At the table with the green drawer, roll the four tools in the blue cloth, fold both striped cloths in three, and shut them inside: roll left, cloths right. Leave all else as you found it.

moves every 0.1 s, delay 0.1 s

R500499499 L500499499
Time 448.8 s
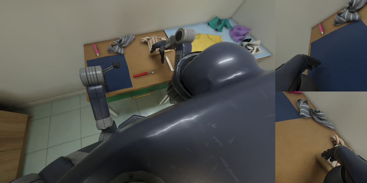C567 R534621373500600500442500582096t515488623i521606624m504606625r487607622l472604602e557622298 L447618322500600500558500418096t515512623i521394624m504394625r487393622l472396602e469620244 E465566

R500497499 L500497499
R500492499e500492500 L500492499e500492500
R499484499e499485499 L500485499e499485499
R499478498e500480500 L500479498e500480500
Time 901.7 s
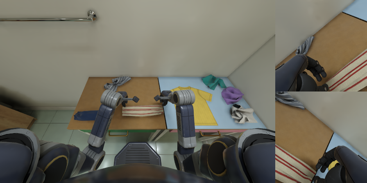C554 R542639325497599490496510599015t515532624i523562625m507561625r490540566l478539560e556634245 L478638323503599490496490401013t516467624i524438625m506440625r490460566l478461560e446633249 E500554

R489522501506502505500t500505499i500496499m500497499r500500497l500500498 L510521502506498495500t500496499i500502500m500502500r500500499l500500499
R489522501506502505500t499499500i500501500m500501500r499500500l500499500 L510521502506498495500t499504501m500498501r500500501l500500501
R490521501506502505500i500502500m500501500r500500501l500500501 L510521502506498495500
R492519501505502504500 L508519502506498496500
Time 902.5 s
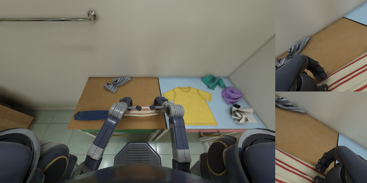C554 R534657327484599505501495600012t515533624i524561625m507560625r490540566l479539560e545631225 L486657326515599505501505400012t515467624i523440625m506439625r490459566l479461560e444633232 E500554

R500509499 L500509499
R500510499 L500510499
R500509499 L499509499
R500507499 L500507499
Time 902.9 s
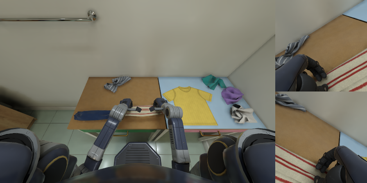C554 R534661327484599505501495600012t515533624i524561625m507560625r490540566l479539560e544630223 L486661326515599505501505400012t515467624i523440625m506439625r490459566l479461560e444632230 E500554

R500505499 L500505499
hold
Rt501505499i500498499m500498499r500500499l500500499
Rt501508498i500497499m500496499r500500497l500500497
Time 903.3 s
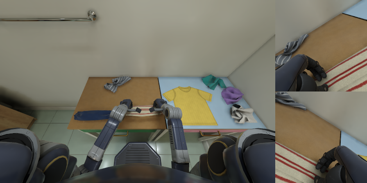C554 R534663327484599505501495600012t515533624i523560625m507560625r490540566l479539560e544630222 L486663326515599505501505400012t515467624i523440625m506439625r490459566l479461560e443632229 E500554

Rl501500497
Rr500500497
Rt500501500r500500497l501501498
Rt499493502i500503501m500504501r500500502l500500502 Lt501500500
Rr500500502l500500502
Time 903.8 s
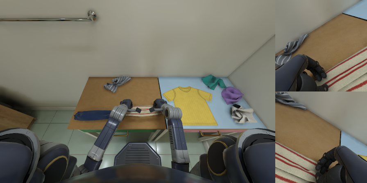C554 R534663327484599505501495600002t516540622i523558624m507556624r490540562l479540556e544630222 L486663326515599505501505400012t515467624i523440625m506439625r490459566l479461560e443632229 E500554

L500500499
R500500499r500500502l500500502 L500501499
R500501499t500498501 L500502499
R500502499 L500502499t499500500
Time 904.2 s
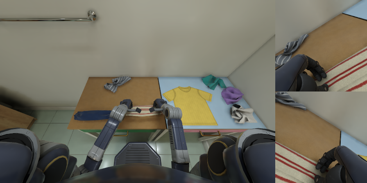C554 R534663327484599505501495600011t515534624i523561625m507560625r490540565l479539559e544630222 L486663326515599505501505400012t515467624i523440625m506439625r490459566l479461560e443632229 E500554

Rt500498501 L500502499m501500500
Rt500497501 Lt500501500
Rm500501501
Rt500496501
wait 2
R500502498t500488500i500507500m499509500 L500502498t500510501i500491500m500490500
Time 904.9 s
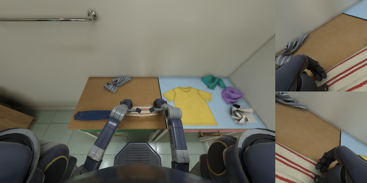C554 R534663328484599506501495600011t515534624i523561625m507560625r490540566l479539560e544630223 L486663326515599505501505400012t515467624i523440625m507440625r490459566l479461560e443632229 E500554

R499502497t500481500i500511500m499516500 L500502497t500515501i500488501m499485500
R499502496t500480500m499516500 L500502496t500517501m499485500
R500501495t499483500m500509500 L500502495500500500500t499515500i501491501m499489500
R500502495m501499500 L500502494t499512500m500499500
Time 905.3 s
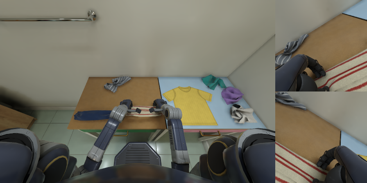C554 R534663327484599506501494600034t516522624i524570625m506574625r490540566l479539560e544630222 L486663326515599505501505400031t516475624i523431626m506426625r490459566l479461560e443632229 E500554

R500502496m501496500e494498496 L500502494t499509500i500499500m500504501
R500502496t499496500 L500502495i500501499m501505500
R500502496t499498500m500498500 L500502496t499504500
Rt499499501 Lt499502501i500501500m500501500
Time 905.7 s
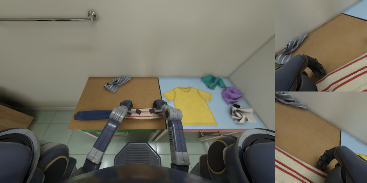C554 R534663326484599505501495600042t515515624i524571625m506573625r490540566l479539560e542629221 L486663324516599505501505400041t515483624i524427626m506427626r490459566l479461560e443631227 E500554

R500502498t499500501 Lt499501500
Rt499501501 Lt499500500
Rt499501501 L500503498t499499501
R500502499t499502501 L500502498t499499501
R500500499499500499500 L500500499499500500500t499498501
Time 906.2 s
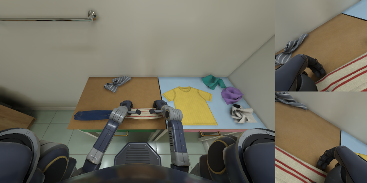C554 R534663325484599505501495600039t515518624i524571625m506572625r490540566l479539560e542629220 L486663324516599505501505400039t515482624i524428626m506428625r490459566l479461560e443631227 E500554

R500498499498500499500t498503500 L500498499498501501500
R500495500497499499500 L500495499497501501500t499499500
R500492500497499499500t499502500 L501492499497500501500t499499500
R500492500497500499500t501501499 L501492499497500501500t500498500
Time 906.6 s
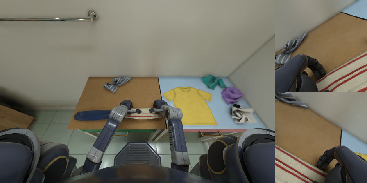C554 R534662324485599503501498600036t514520625i524571625m506572625r490540566l479539560e543630222 L486662323515599503500503400037t514480625i524428626m506428625r490459566l479461560e443632228 E500554

R500494499498500500500 L500494499497501501500t501498500
R500496499 L500496499
hold
hold
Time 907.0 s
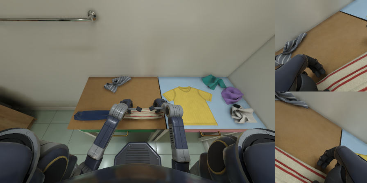C554 R534660324486599499500501600035t515522624i524571625m506572625r490540566l479539560e545631225 L486659323514599498500498400035t515478625i524428626m506428625r490459566l479461560e444632232 E500554

hold
R500500498t500507500i500493500m500492500 Lt500493500i500509500m500509500
R500500497t500511500i500489500m500489500 L500500498i500511500m500511500
R500499496t500505500i500496500m500496500 L499500496t500493500i500506500m500506500
R500499496t501504499i500499499m500498499r500500499l500500499 L500499495t500494500i500504500m500504500
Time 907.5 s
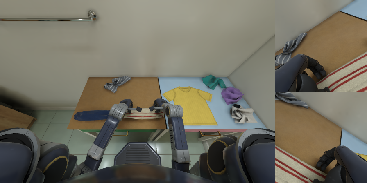C554 R534660324486599499500501600023t515527624i524566625m506565625r490540566l479539560e544630224 L486659323514599498500498400023t515473625i524435626m506435626r490459566l479461560e444632232 E500554

R500500496t500501500i500498500m500498500r499500500 L500499495t500495498i500503499m500502499r500500499
R500500496 L500500495t500497500i500502500m500502500r500501500
R500499495t500502501r500500501 L500500496t500499500m500501500
R500499495t500500501i500501500 L500499496
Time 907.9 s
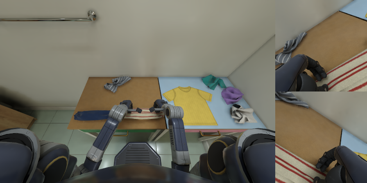C554 R534660323486599499500501600017t515530624i524562625m506562625r490540566l478539559e544630222 L486659321514599498499498400013t515467624i524440625m506439625r490460566l479461560e443632230 E500554

R500500496t501505499i500498499m500497499r500500499 L500499496
R500500497t500501500i500499500m500499500r500501500 L500500496r500499500
Rt500505499i500497500m500498499r500500499
Rt499500500i500501500m499500500r500500501
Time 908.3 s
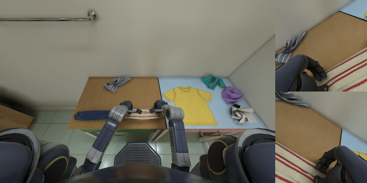C554 R534660321486599499500501600012t515533624i524561625m506560625r490540565l478539559e543629221 L487659320514599498500498400013t515467625i524439626m506439625r490460566l479461560e443632229 E500554

Rt500499500i500501500m500501500l500500501
hold
R500500498i500500501
R500502498 L500502499
R500504499 L500505499
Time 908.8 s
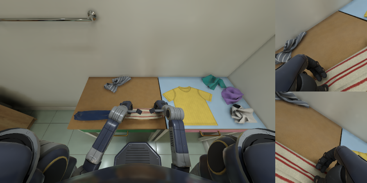C554 R534660321486599499500501600013t515533624i524561626m506561625r490540566l478539560e543629221 L487660320514599498499498400013t515467625i524439626m506439625r490460566l479461560e443632228 E500554

R500507499 L499507499
R500508499 L499508499
R500507499 L500507499
R500505500 L500505500
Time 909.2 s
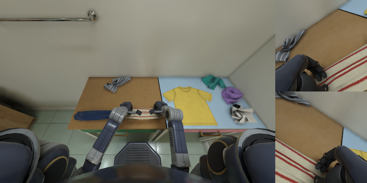C554 R534663321486599499500501600013t515533624i524561626m506561625r490540566l478539560e542629220 L486663319514599498500498400013t515467625i524439626m506439625r490460566l479461560e443632227 E500554

L500504499
R500502499m500501501
hold
Rm500501502 Lm500498501
Rt500495501i500505500m500507502 Lt500503499i500496500m501494501
R500502498t500487501i500513499m500515502 L500503497t500512499i500489500m501485501
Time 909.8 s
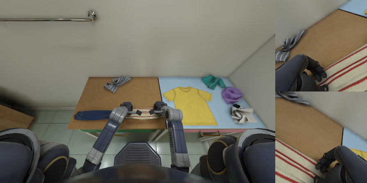C554 R534663321486599499500501600013t515532624i524561626m506560625r490540566l478539560e542629220 L486663320514599499500499400013t515468625i524439626m506440625r490460566l479461560e443631227 E500554

R500503497499500500500t500486500i500511499m500517501 L500503496t500514499m500483501
R500502496t500487500i500507500m500517501 L501502496t500514500i500491500m500484502
R500502495t499489500i500501501m500514502 L500502496t500505500m500488501
R500502496m500511502 L500502496t500499501m500491502
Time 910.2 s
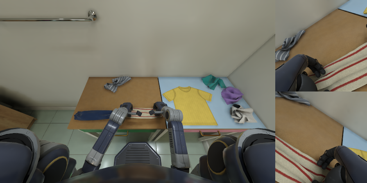C554 R534663320486599499500501600034t516522624i524572625m506571624r490540566l478539560e542628219 L487663319514599499500499400037t515480624i524429626m506428624r490460566l479461560e443631226 E500554

R500502496t499501500m500507501 L500502496t500497501i500501500
R500503496t500510499i500498499m500499500r500500498l501500499 L500502496t500493500i500504500m500501501r500500499l500500499
R500503497t501515499i500496499m500495500r500500497l501500497 L500503497t501490498i499506499m500505500r500500497l500500497
Rm500494500 Lm500506500l501500497
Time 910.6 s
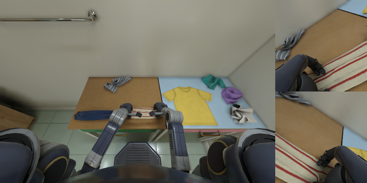C554 R534664319486599499500501600037t515522624i524571625m506577624r490540565l479539559e541628217 L486663318514599499500499400035t515477624i524429626m507423625r490460566l479460559e442631225 E500554

R500502498r500500497l501500497 L500503497t500495499i500503499m500505500r500500497
Ri500498500m500497501r500500497 Lt499500500r500500497l501499498
Ri500499500r500500497l500500498 Lt499502501l500500498
Rt499499500r500501497l500500498 Lt500503501i500499501r500499498l500500498
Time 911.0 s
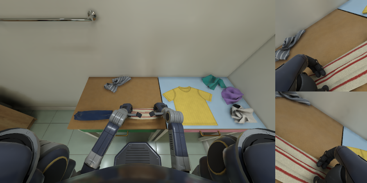C554 R534664319486599499500501600024t516531623i524568625m506572624r490540562l479540556e541627217 L486663317514599499500499400025t516470623i523433624m507429624r490460562l479460556e442631224 E500554

Rr500501499l500501499
Rt499498500 Lr500499500l500500501
Rr500501501l500500501 Li500501500r500500501
R500501498t500502500i500499500m500498500r500500502 L500500499t500498500i500502500m499502501r500500502
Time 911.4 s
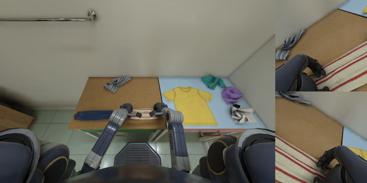C554 R534663319486599499500501600024t515530623i524568625m507571624r490541560l479540554e541628217 L486663317514599499500499400028t515473624i523432625m507429624r490459560l479460555e442631224 E500554

R500497499499500499500t501505499i500497500m500497500r500501500l500500499 L500496499t500494499i500504499m499503500r500500499l500500499
R499490500t501505499r500501498l500501498 L499488500499500501500t500494499m500504500r500500497l500499498
R498480502499499498500t500504499i500497499m500497500 L496478503499500502500t500494499i500503499
R497474506499499497500t500503500r499501497l500501498 L492473507499500503500i500502500m500503500r500499497l501499498
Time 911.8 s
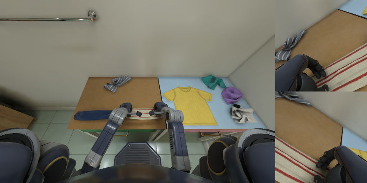C554 R534660318487599498500502600018t516534623i524565625m506568624r490542560l478541554e541628218 L486660317512599498500498400019t516468623i523436624m506432624r490459559l478460554e442631225 E500554

R494475511500498498500t499494502i500501501m500500501r500499502l501499502 L486475511499501503500t499505502i500498501m500502501r500501507l501502506
R491477516501497498500t500495502i500502501r500498507l501498507 L480479515500501502500t500502501i500499501m500500501r500501507l500502506
R488479520501496498500t499494501i500501501m500499501r500499506l500498505 L476481518501501502500t500505501i500498501m500500501r500501504l500501503
R487481521502496499500r500500504l500499504 L474482519501502502500r500500502l500500501
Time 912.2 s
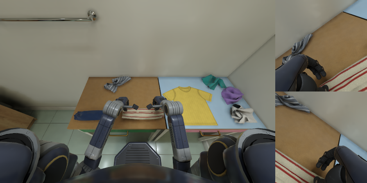C554 R531650325491600498496501600021t515530624i524565625m507567625r490540563l479539557e548632228 L478649323509600497499498400019t515469624i523435625m506434625r491460565l479461559e444633233 E500554

R488482520502496499500 L476483517501502502500l500500501
R493489512 L486490509
R498496503501499500500 L496497502
hold
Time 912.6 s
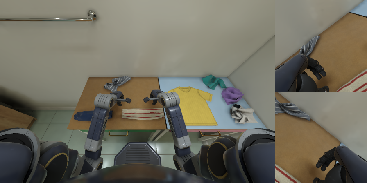C555 R527644331493600500492500600022t515528624i524565626m506566626r490541566l479539560e555634243 L471644329507600498497498400022t515472624i523435626m506434626r491460566l478461559e446634240 E500554

hold
R500500499
R500500500 L500500500
R498499503500499500500 L497499502
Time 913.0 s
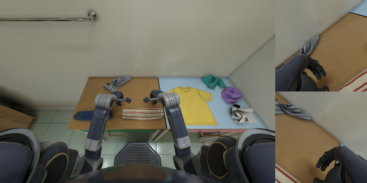C554 R527644332493600500492499600022t515528624i524565626m506566626r490541566l479539560e555634243 L470644329507600498497499400022t515472624i523435626m506434626r491460566l478461560e446634241 E500554

R495498506501498500500 L492498505501501500500
R489497513502497500500 L485496512501502501500
R484496521502495500500 L479494518502502501500
R481496525502494501500 L474494522502502501500
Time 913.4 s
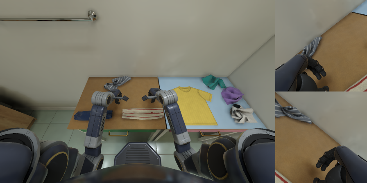C554 R523643337493600502488497599022t515528624i524565626m506566626r490541566l479539560e557633247 L466643333506600499495500400022t515472624i523435626m506434626r491460566l478461560e446634243 E500554

R480495527503494501500 L472494524502502501500
R479494527503494501500 L472493524502503501500
R479494526503493501500 L472492523503503501500
R480495526503493501500 L472492523503503501500
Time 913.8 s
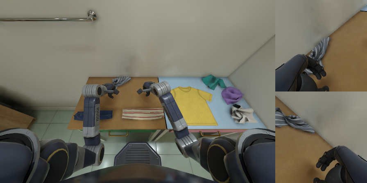C554 R514641349491600504478494597022t515528624i524565626m506566626r490541566l479539560e561631262 L453640344504600502491502400022t515472624i523435626m506434626r491460566l478461560e446633252 E500554

R480495527503494501500 L472493523502503501500
R480494528503494501500 L472493523502502501500
R480494527503494501500 L472493524503502501500
R481495526503494501500 L473493523503503501500
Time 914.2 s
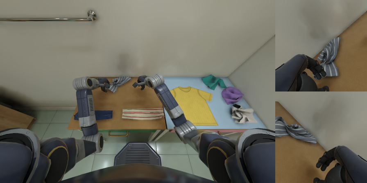C554 R505639362490599507468490594022t515528624i524565626m506566626r490541566l479539560e562626276 L441637355503600505487506401022t515472624i523435626m506434626r491460566l478461560e444631263 E500554

R482495524503494501500 L475493520503503502500
R486496518503496501500 L481494515
R492497511502497501500 L488496510
R497498504 L495498504
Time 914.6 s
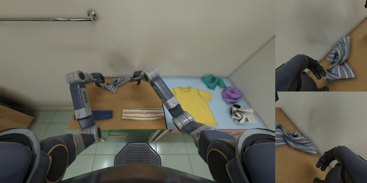C555 R498637371489599509461487591022t515528624i524565626m506566626r490541566l479539560e560620285 L431635364502600508483508402022t515472624i523435626m506434626r491460566l478461560e440628272 E500554

R500499500 L499499500501500500500
hold
hold
hold
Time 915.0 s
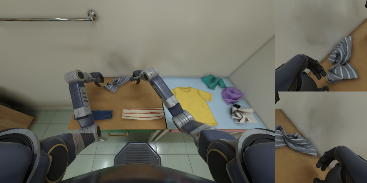C555 R497637372488599509461486591022t515528624i524565626m506566626r490541566l479539560e559620287 L430634365502600509483509402022t515472624i523435626m506434626r491460566l478461560e439627273 E500554

hold
hold
R501499499
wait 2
L501500502500499500500t500498500i500502500m500503500
L503501506500496500500t500497499i500503499m500502499
L506502512500492500500t500498500i500502500m500502500
R501500499 L508503517500489500500t500497499i500503499m500502499
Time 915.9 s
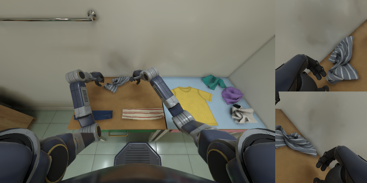C555 R498637372488599510461486591022t515528624i524565626m506566626r490541566l479539560e560620287 L430635366502600509485509402020t515471624i523436626m506436626r491460566l478461560e440627273 E500554

L508504520500488501500t500493499i500504499m500503499r500500497l501499498
L509504521501487501500t500501500i500501500m500501500r499500500l501500500
L509504521501486500500t500498500i500501500m500502500r499500499l500500499
L509504521500486500500t500504501i500497501m500498501r500500502l500500501
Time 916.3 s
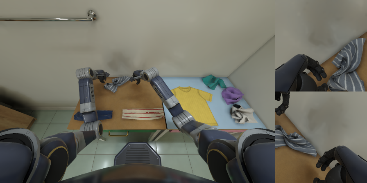C555 R498637372488599510461486591022t515528624i524565626m506566626r490541566l479539560e560620287 L434637375500600509504509400011t515466623i524440625m506439624r490460564l479461558e442626277 E500554

L508504521500486500500
L508504521501487501500
L509505521501487501500
L509507520500488500500
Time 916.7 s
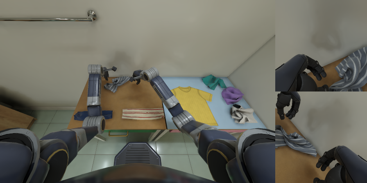C555 R498637372488599510461486591022t515528624i524565626m506566626r490541566l479539560e560620286 L437639385498600508525508404017t515469624i524437626m506437625r490460566l479461559e445622284 E500554

L507511517500490500500
L505514515500492500500
R500499499 L505516514500493500500
L505517514500494500500
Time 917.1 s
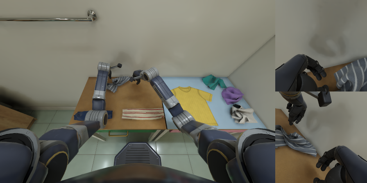C555 R498637372488599510461486591022t515528624i524565626m506566626r490541566l479539560e559620286 L440644392497600507539508408017t515469624i524437626m506437625r490460566l479461559e448618290 E500554

L505517513500495500500
L505516511500495500500
L503512508500496500500
L502506504
